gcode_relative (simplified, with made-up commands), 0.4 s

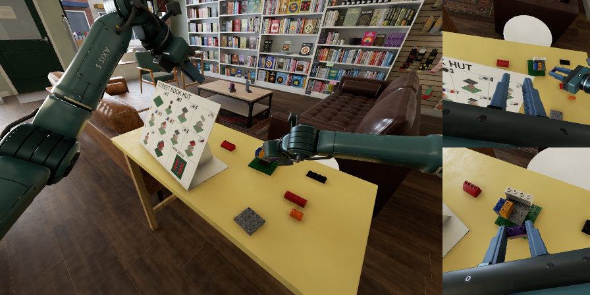R 613 -162 102, 73 5 -69, 6 -100 0, 30. L 640 84 342, 50 -50 -71, -72 -70 -1, 22. Base. Camera 118 2 453, 84 2 -55, 3 -100 0

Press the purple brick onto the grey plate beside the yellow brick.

T1 G91 G1 X16.4 Y2.4 Z10.4 A-0.1 B0.1 C16.1 S0.2
